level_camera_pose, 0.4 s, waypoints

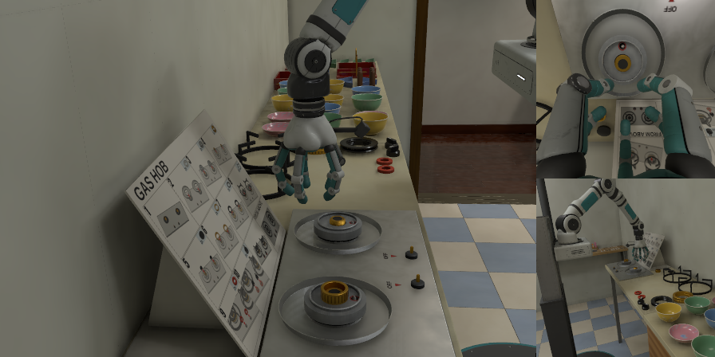R 66 410 1017, 1 100 0, -88 1 -47, 66, tips 0 -41 147, 39 -12 146, 24 33 147, -24 32 146, -39 -13 147. Base. Camera 521, -2 35 94, 100 4 0
R516602504501600500412501453066t500500500i500500500m500500500r500500500l500500500 B500500500

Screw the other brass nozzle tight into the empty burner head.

R507602525500600500451500413066i501501500m500500499r499501500
